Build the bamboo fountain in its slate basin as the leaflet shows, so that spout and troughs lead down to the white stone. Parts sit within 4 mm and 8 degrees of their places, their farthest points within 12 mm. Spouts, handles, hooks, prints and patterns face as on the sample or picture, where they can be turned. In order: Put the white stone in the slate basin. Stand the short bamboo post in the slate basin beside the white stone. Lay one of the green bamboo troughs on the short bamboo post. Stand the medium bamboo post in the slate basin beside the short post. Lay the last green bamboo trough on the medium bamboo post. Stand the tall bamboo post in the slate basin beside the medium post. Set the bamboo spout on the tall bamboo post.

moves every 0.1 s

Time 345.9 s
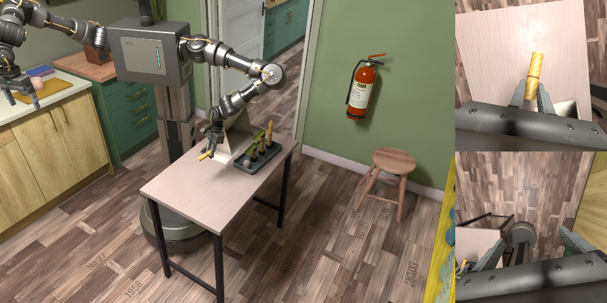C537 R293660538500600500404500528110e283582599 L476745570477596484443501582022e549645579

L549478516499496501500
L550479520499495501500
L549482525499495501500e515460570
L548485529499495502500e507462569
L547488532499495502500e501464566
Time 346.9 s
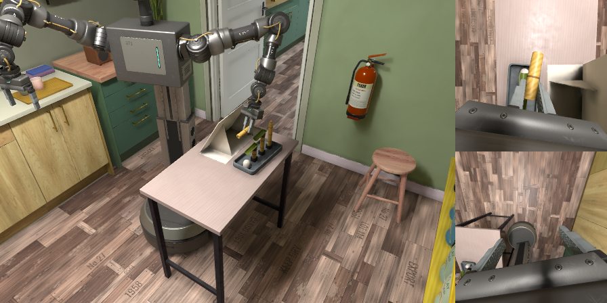C537 R293660538500600500404500528110e283582599 L523731600476594476430501572022e554610641

L541496542499496501500
L540497541499496501500
L540498541500495501500
L539499541499495501500
L537500539499496501500e491501522
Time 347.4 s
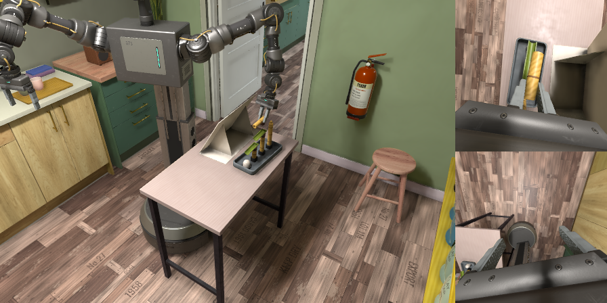C537 R293660538500600500404500528110e283582599 L543730621476593473425500566022e548604656

L533501535499496501500e493505519
L526503526500497501500e497507512
L518505518
L509505509500499500500
hold
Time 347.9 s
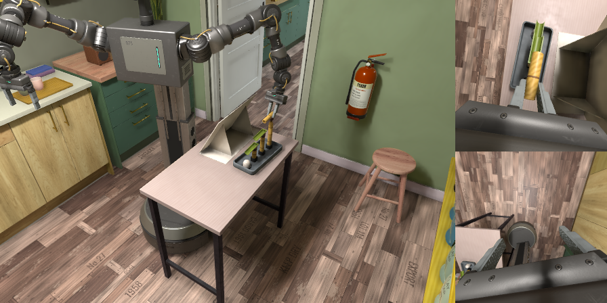C537 R293660538500600500404500528110e283582599 L555731634476593471422500563022e546607662

L500500500
hold
hold
hold
hold
L500502500
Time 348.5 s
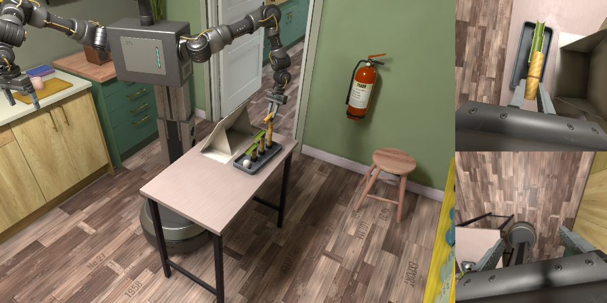C537 R293660538500600500404500528110e283582599 L555731634476593471422500562022e546607662

L500504500
L500506500
L500508500
L500509500
L500509500
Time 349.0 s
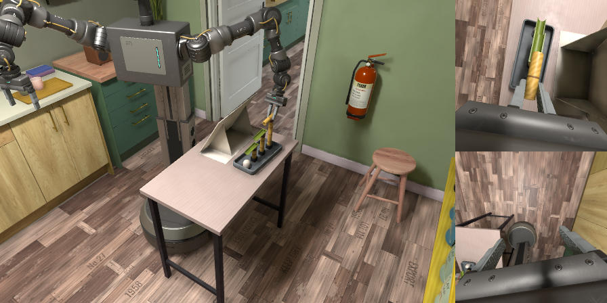C537 R293660538500600500404500528110e283582599 L555734634476593471422500562022e547610662

L500508500
L500510500
L500511500e500511505
L500510500e499512507
L500510500e499511506
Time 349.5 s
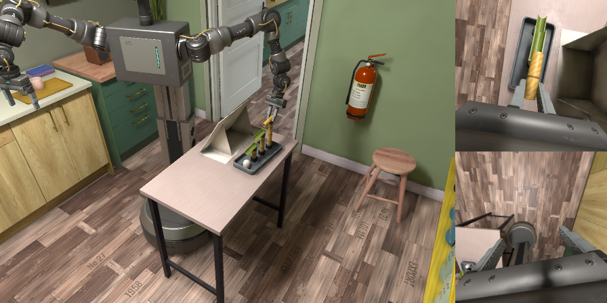C537 R293660538500600500404500528110e283581599 L555737634476593471422500562022e547613664

L501510499
hold
hold
hold
L501505499
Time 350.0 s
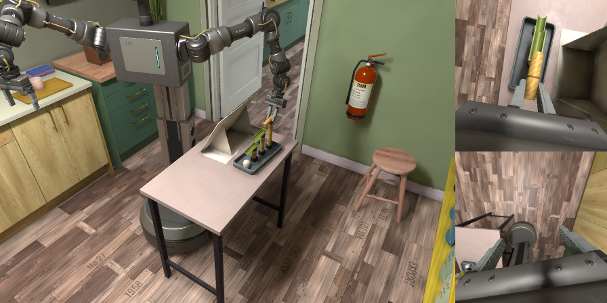C537 R292661538500600500404500528110e283582599 L555737634477593471422500562022e547613664

L501501499500500500515
hold
hold
L499499499
L499497500
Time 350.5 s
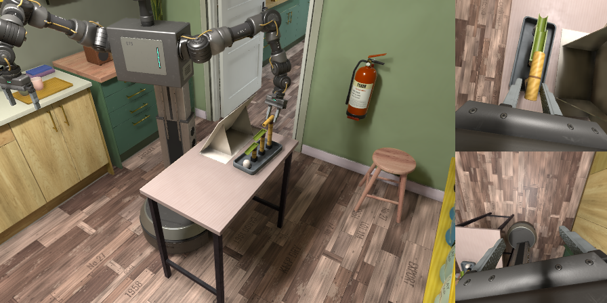C537 R293660538500600500404500528110e283582600 L555738634476593471422500562037e547613664

L500489501
L501480502
L499472500501500501500
L495468496502500502500
L490470489
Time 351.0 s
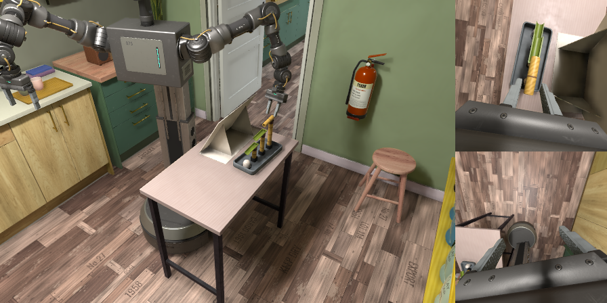C537 R293660538500600500404500528110e283582599 L555729634476593472422499562037e545603663

L488474484499500500532
L488483483498500499500
L490490486498500499500
L495496492
hold
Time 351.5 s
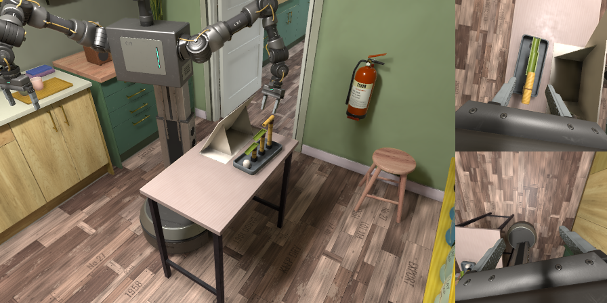C537 R293660538500600500404500528110e283582599 L550719627477593471422500562060e542596662

hold
L500500500
hold
hold
hold
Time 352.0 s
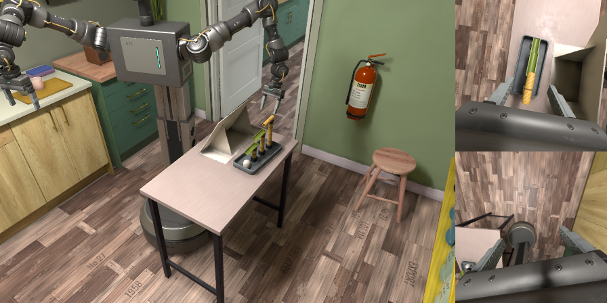C537 R293660538500600500404500528110e283582599 L550719626476593471422500562069e542596662

hold
hold
hold
hold
hold
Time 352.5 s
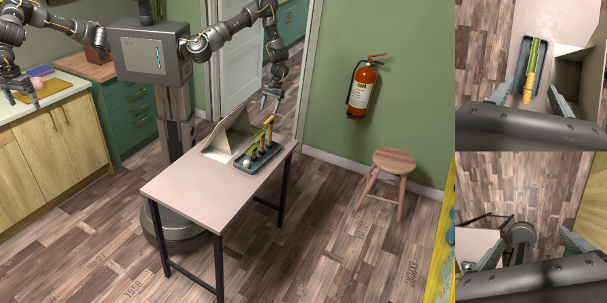C537 R293660538500600500404500528110e283582599 L550719626476593471422500562069e542596662

done
